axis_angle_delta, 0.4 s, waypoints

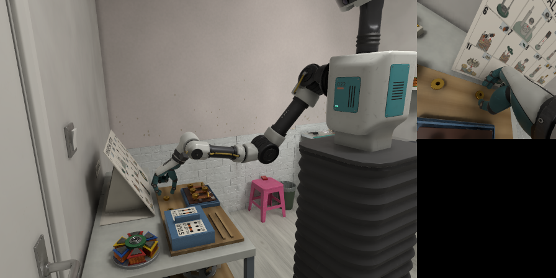R 560 -410 51, 1 0 -100, 91 -42 1, 34, tips 14 22 124, 24 71 125, 6 71 125, -10 40 66, -21 39 60. Base. Camera 832 555 493, -43 -88 -23, -90 44 -3

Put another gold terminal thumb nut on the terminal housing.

position: 0.0 0.0 -2.4; rotation: 0.51 0.17 -0.84 0.1; gripper: 3.0; thumb: 0.1 0.3 -0.1; index: 0.0 -0.2 0.0; middle: 0.0 -0.3 0.0; ring: 0.0 0.0 0.0; little: 0.0 0.0 0.0
base: 0.0 -0.1 0.0
